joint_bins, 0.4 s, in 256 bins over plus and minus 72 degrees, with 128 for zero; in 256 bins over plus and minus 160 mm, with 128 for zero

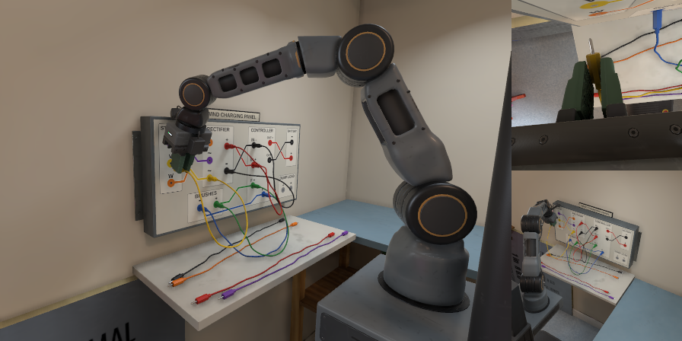R joints -31 21 86 -16 52 37, 552 244 284, 43 0 -90, 1 -100 1, 12. Torso joints 503. Base. Camera -62 615 378, 69 -71 -15, -72 -70 3

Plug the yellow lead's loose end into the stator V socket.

131 130 122 129 131 125 0 128 128 128 128
